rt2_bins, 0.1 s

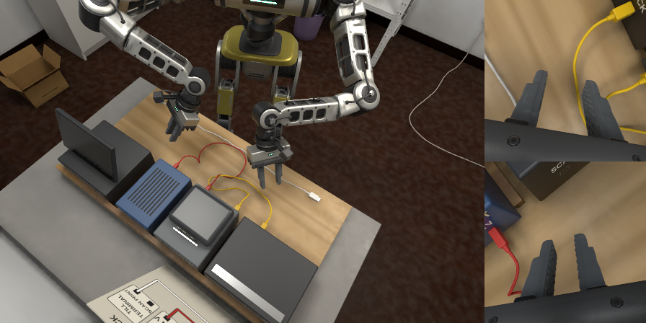R 421 -226 89, 30 -40 -87, -80 -60 0, 21. L 532 94 87, 45 21 -87, 42 -91 0, 38. Base. Camera 932 30 889, -49 -3 -87, -14 99 5

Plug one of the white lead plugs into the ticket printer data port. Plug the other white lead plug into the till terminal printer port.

0 115 121 128 128 128 106 207 126 144 127 128 128 150 167 128 128 128
